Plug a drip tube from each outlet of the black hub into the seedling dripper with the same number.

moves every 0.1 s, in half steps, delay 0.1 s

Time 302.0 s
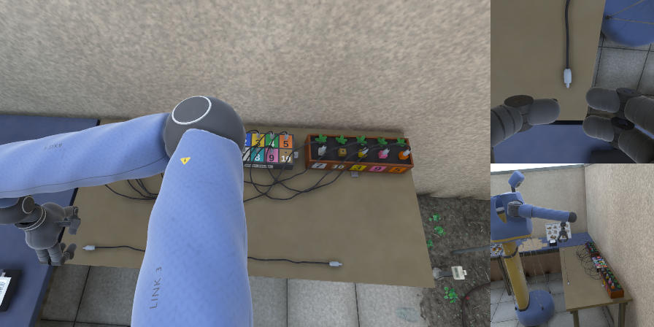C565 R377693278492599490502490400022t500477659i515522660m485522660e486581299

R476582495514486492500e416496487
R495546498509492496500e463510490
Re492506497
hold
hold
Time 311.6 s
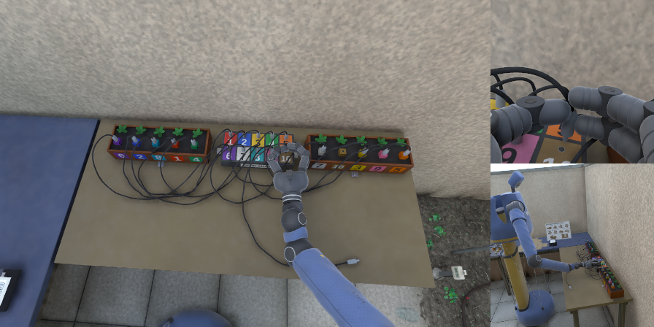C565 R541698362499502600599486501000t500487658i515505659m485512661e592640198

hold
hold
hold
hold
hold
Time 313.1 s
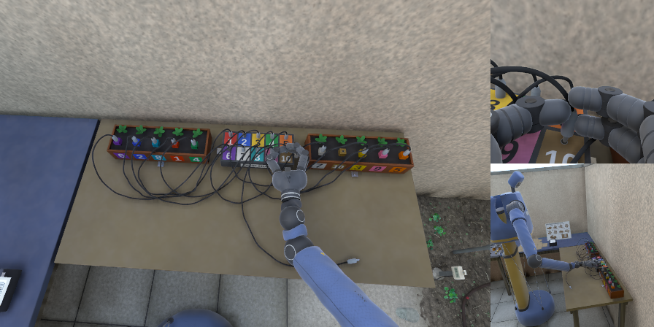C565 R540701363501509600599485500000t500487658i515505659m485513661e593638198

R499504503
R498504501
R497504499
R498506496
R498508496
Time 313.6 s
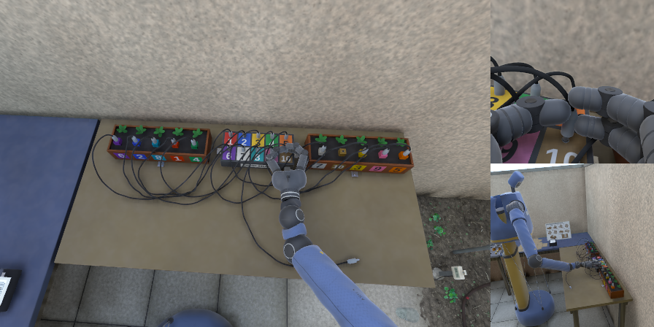C565 R540703363501509600599485500000t500487658i515505659m485513661e592639199

hold
hold
R498514496
R498522496
R498524495
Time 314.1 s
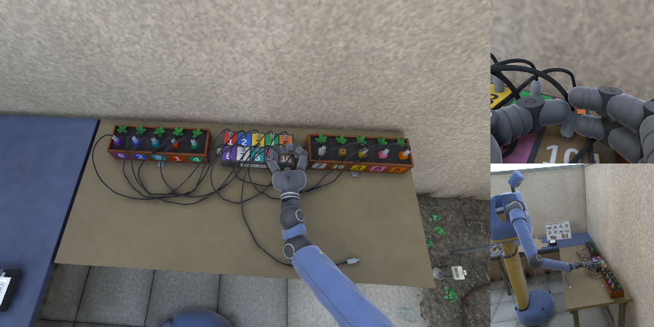C565 R540704363501509600599485500000t500487658i515505659m485513661e591640199

R498528495e489508505
R498524496
hold
hold
R498514496t500512493i500494496m500486493
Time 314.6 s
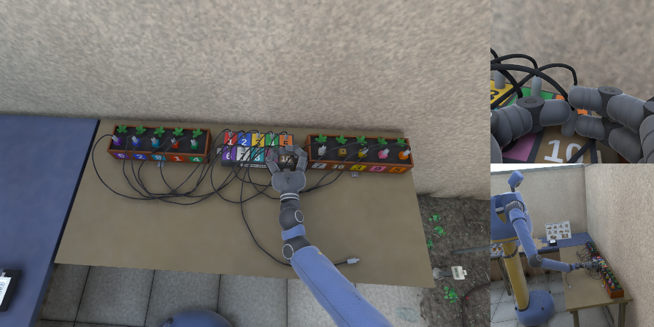C565 R540705363501509600599485500000t500487658i515505658m485513661e590641200

R498508496t500504497i500503499m500495496
R498506496t500494500i500513501m500505498
R499502498t500490501i500515502m500508499
R498498496t500489501i500515502m500509499
R497492499t500490502i500507501m500508500
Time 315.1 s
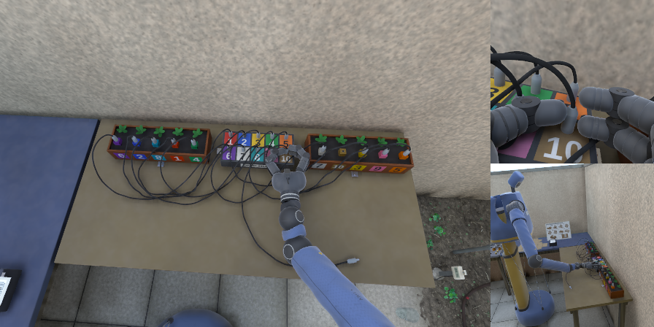C565 R540706363501510599599485501012t500482657i515518660m485517659e591640199

R498492501t500491502i500502500m500508501
R497492499t500493502
R495488483
R495480463t500496502m500502501
R498466440t500502500m500498500e536474467
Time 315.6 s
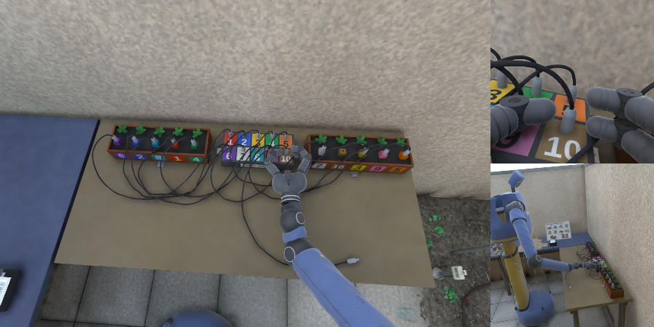C565 R540704360501510599599485501028t500473659i515522660m485525660e592639198

R498448426499498498500t500504499m500497500e552456460
R498436420489494496500t500504499m500497500e572428455
R500428421481490491500
R500424426475486487500e582394449
R498424431474482485500t500501500e576392445
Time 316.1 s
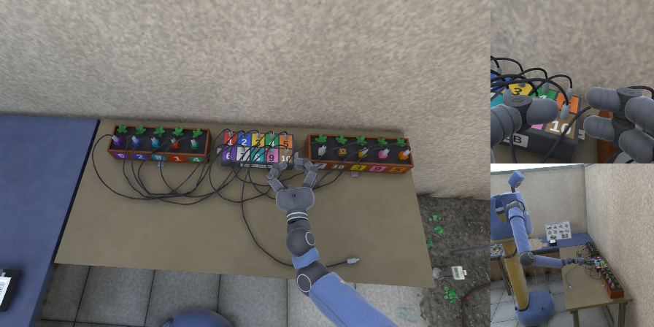C565 R540689340497520598598481507023t500476658i515522660m485522660e608624187

R503430433472480486500
R510440432472480486500
R519452433471478484500
R528468429470474482500
R536478427470474481500
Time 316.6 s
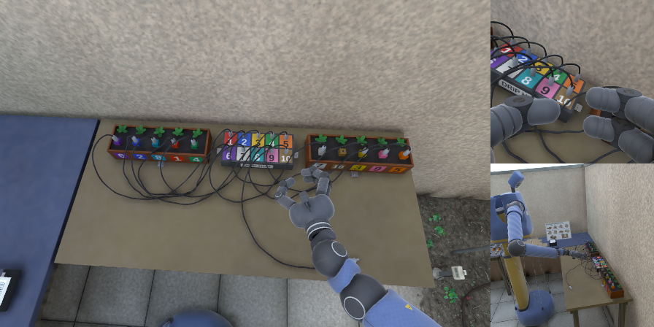C565 R543674321485546588591471530022t500477659i515522660m485522660e627591177

R537484429470474481500
R537490431470472481500
R540494432469470479500
R542496431469468479500
R542498431469468479500
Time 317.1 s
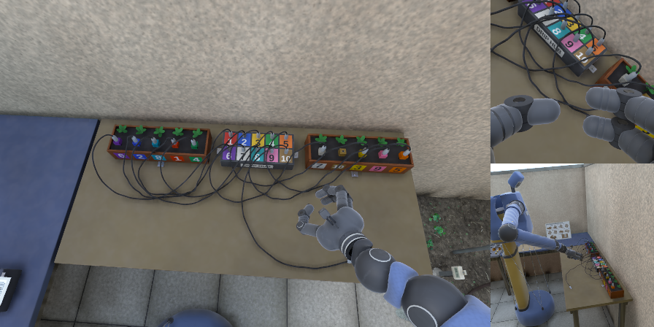C565 R553673302477571567573467560022t500477659i515522660m485522660e634559172

R544500431470468476500
R546504430470466476500
R545510428469464474500
R548516424468462472500
R548532424466460473500
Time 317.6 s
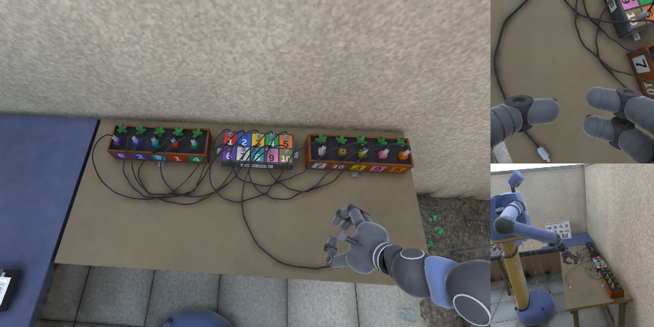C565 R565675282479590539543473586022t500477659i515522660m485522660e635545169

R550554425466458471500
R544580441467460469500
R535602465467462471500
R523606483474468476500
R513590494482480484500
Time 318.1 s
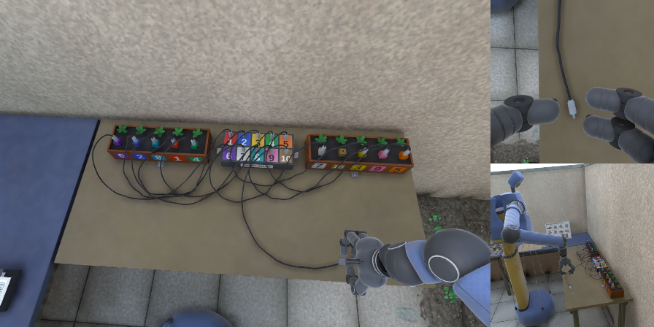C565 R577696267494600507504494600022t500477659i515522660m485522660e633563175

R507560497489490490500
R501526497
hold
R497498499
hold
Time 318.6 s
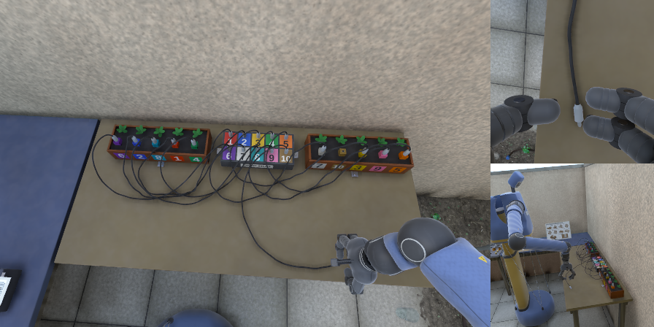C565 R579707266500600500497500600022t500477659i515522660m485522660e630578181

hold
R510514502500488500500e500498504
R520530506500476500500
R525540507500472500500
R525544507502472499500
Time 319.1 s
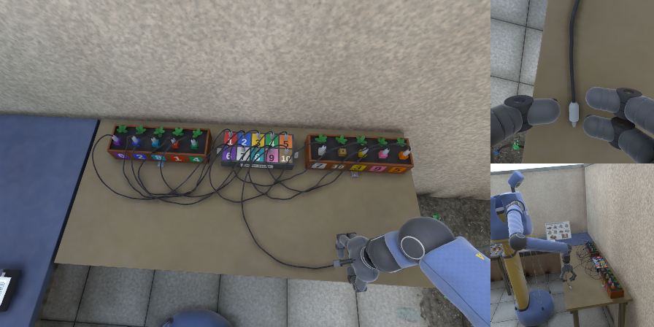C565 R582712268500600500485500599022t500477659i515522660m485522660e629578182

R521544504502478499500
R513540501
R504532500502496499500
R500524500
R499516498
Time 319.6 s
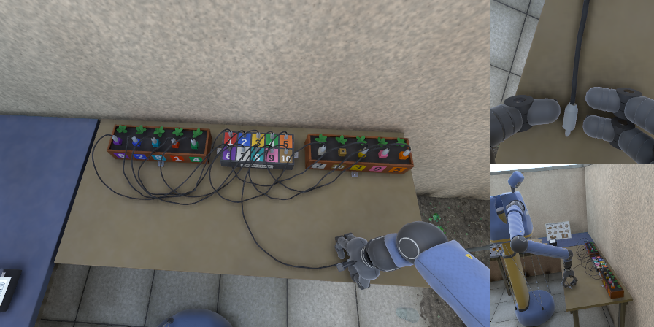C565 R586723269500600500472500596022t500477659i515522660m485522660e628584183

R499512498
hold
hold
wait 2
Rt500504500i500496500m500496500
Rm500495500
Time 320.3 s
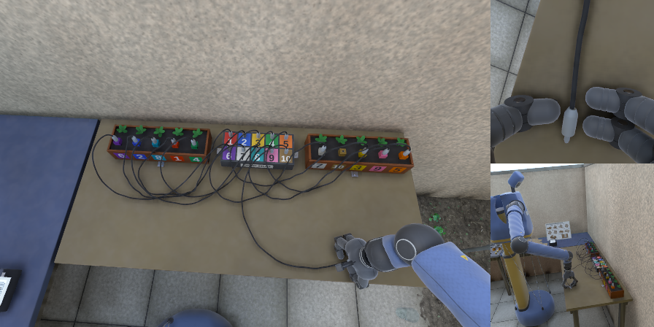C565 R586725269500600501472499596022t500477658i515522660m485522660e627585183

Rt500504500i500495500m500495500
Rt500503500i500496500m500495500
Rt500503500i500496500
Rt500503500
Rt500501499m500498499
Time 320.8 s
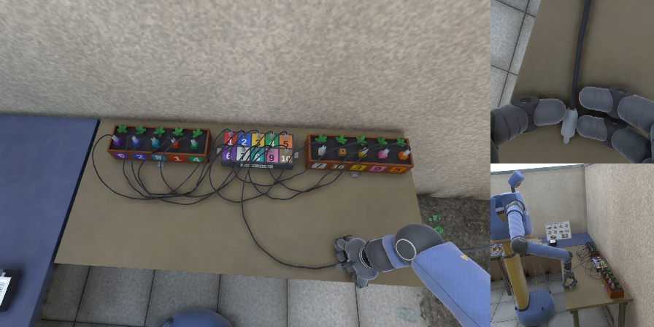C565 R586725269500600501472499596010t500483658i515515660m485515660e627585183

Rt500506496i500495497m500494497
Rt500511493i500491495m500490495
Rm500490495
Rt500506498i500496499m500493498
Rt500502500i500500501m500495499
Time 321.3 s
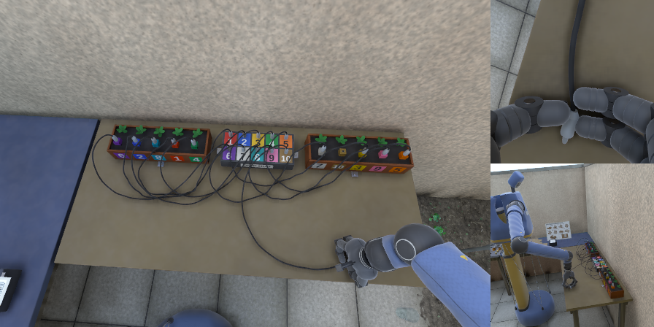C565 R586725269500600501472499596003t500486656i515510657m485513659e627585183

Rt500501500m500496499
Rt500501500m500496499
Rt500501500m500497499
Ri500499500
R497490499t500504498i500498499m500495498
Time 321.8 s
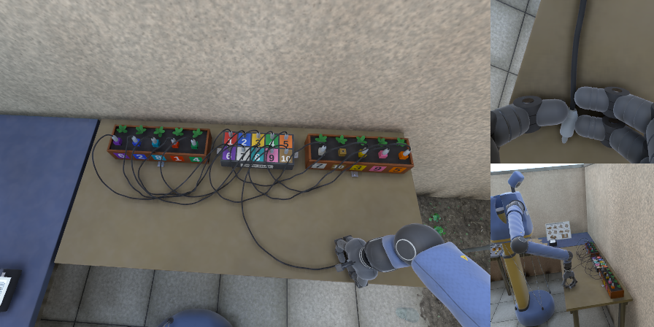C565 R586725269500600501472499596005t500485658i515511659m485513660e627585183

R497478499t500506497i500496498m500493497
R499464498
R499452498
R497432499503504501500t500506497
R497412499505508502500
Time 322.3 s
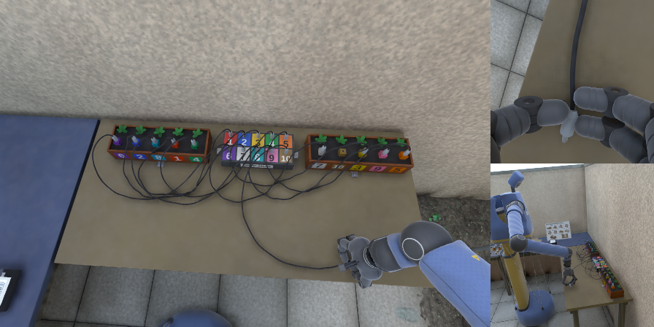C565 R586717269500600501472499596004t500485657i515511659m485513660e629581182

R499400498513520505500i500496498
R498396496522532510500t500508496i500494497m500491495
R498402496527536512500t500510495i500493497m500489495
R497412497527536512500t500511494i500492496m500488494
R496422511528536514500t500513493i500492495m500486493
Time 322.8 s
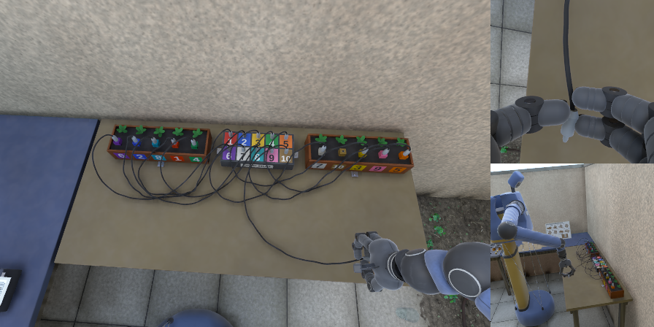C565 R586691269497598519497481598002t500487657i515509659m485513661e634554172

R498428525530538518500t500513492i500491495
R500442539532538519500t500513492m500485492
R499452553535538520500
R500466559536538521500t500513492
R500476564536538521500
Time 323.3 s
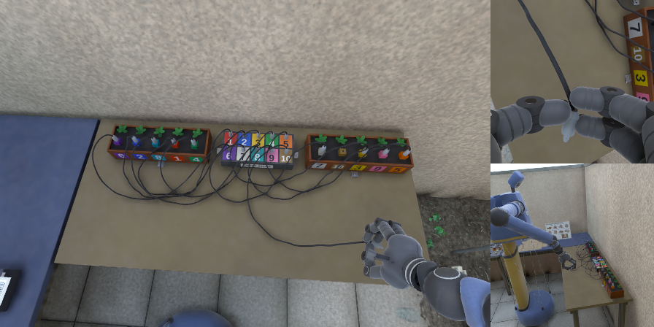C565 R586674280493588547535458584001t500487657i515507658m485513661e634531164

R499486566536536521500
R498492564534532522500
R500498564535530524500
R500500564536530523500
R500500564536528523500
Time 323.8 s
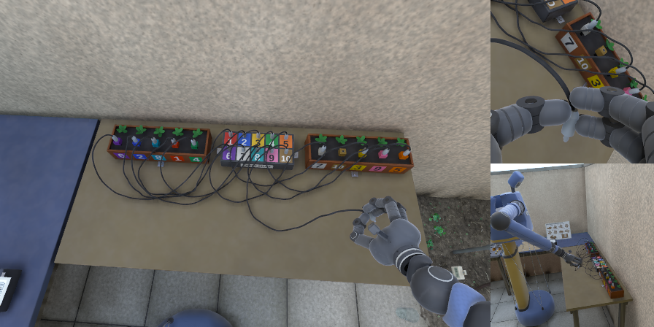C565 R586671298495568573567449553000t500487657i515507658m485513661e635538165

R499502568537526525500
R499504572538526527500
R499504577541524528500
R500506585544522531500
R500508594547520532500e470644546
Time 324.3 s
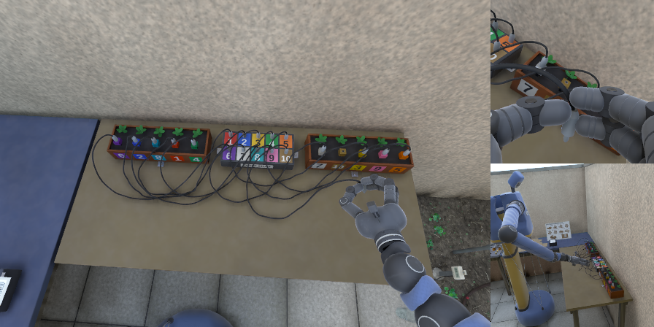C565 R586670320500539592589457519000t500487657i515507658m485513661e634561171

R500510600544516531500e461644554
R498512606542512530500e450646555
R500520600534508522500e445634555
R501530598524506514500e443614558
R499542577512504508500
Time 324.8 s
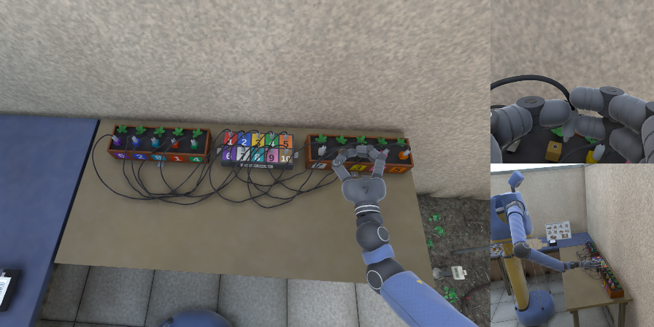C565 R587673348503506600598480498000t500487657i515507658m485513661e623597184

R499550546
R499552518
R498544505
R498528501t500512493i500494496m500486493
Rt500509496i500496498m500488495
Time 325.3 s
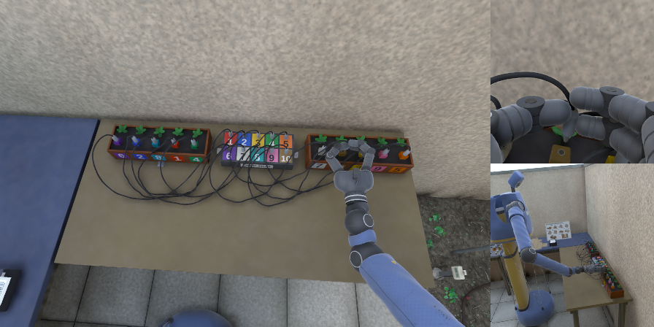C565 R587686357504503600598482496000t500487657i515507658m485513661e613613192

R499500498t500506497i500499499m500491496
hold
Ri500498499
hold
hold
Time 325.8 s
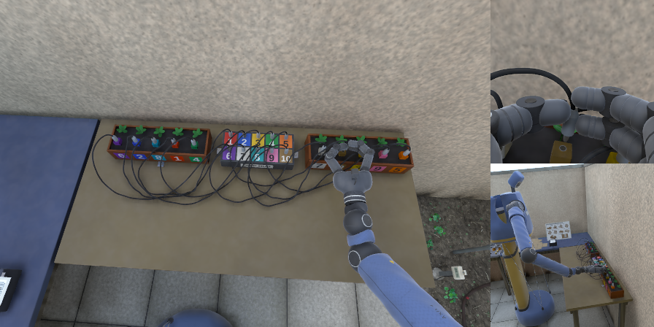C565 R587687357505503600598482496001t500487658i515508659m485514661e613615192

hold
R498506496498502501500
R498512496495502504500
R498512501
R499506503498500501500
R497504503
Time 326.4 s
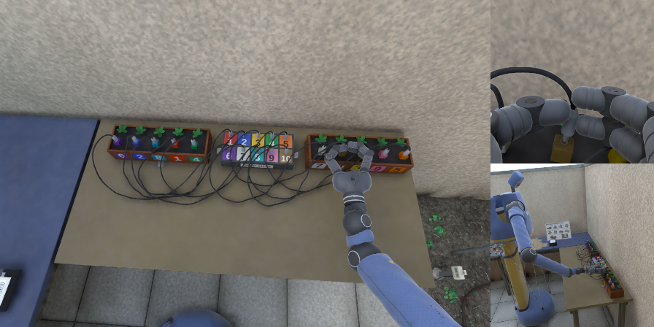C565 R587689358506505600599484495001t500487658i515509659m485514661e612615192

R497502503
R498504501
R497504499
R497506497
R498508496t500508496i500495497m500489495
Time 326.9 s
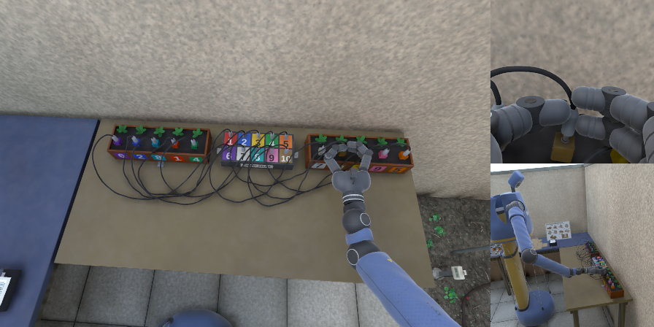C565 R588690359505506600599484495001t500487658i515509659m485514661e611617193

R498508496t500509495i500494497m500488494
Rt500511494i500493496m500487493
Rt500512493i500492496m500486493
Rt500513492i500492495m500484492
Rt500514492i500491495
hold
R498514495e496504506
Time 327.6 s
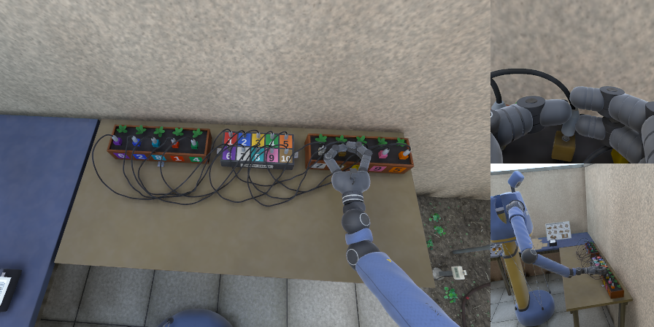C565 R588691359506506600599484495000t500488658i515507659m485514661e611617193

R498522495
R497526497
R496530495
hold
R498528495
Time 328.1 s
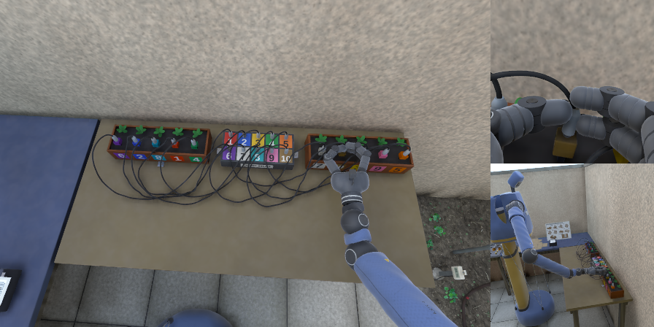C565 R587692359506505600599484495000t500488658i515507659m485514661e610618194

hold
R498520496
hold
Rm500483491
R498514496t500505495i500499497m500491494
R498508496t500490500i500515500m500507497
R498506496t500479502i500522501m500516499
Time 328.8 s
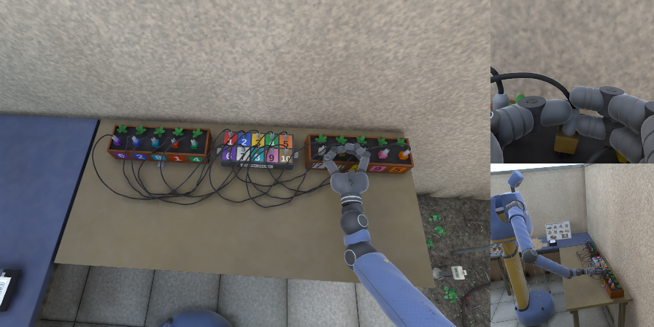C565 R587693358506506600599484495000t500488658i515507659m485514661e610618194

R498500496t500477504i500524502m500518500
R497488499t500480503m500516501
R497488497t500486501i500507500m500510500
R497492497t500490501m500506500
R494492496t500498502i500497499m500497499
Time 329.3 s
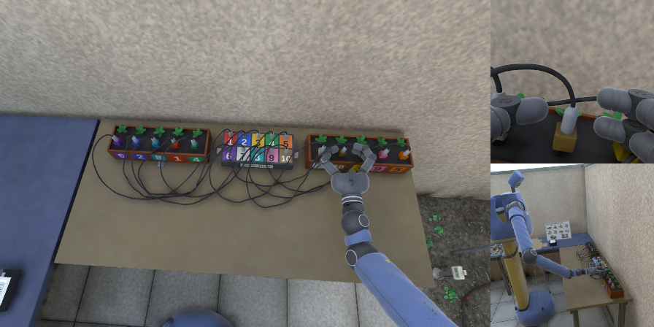C565 R588693358506506600599484495047t500464659i515533660m485534660e611618193

R492488482t500505501i500494499m500492499
R493482459t500511499i500491498m500489498
R495472434t500502499i500503501m500501501e529464466
R494458417t500498498e539448459
R494448413i500506501
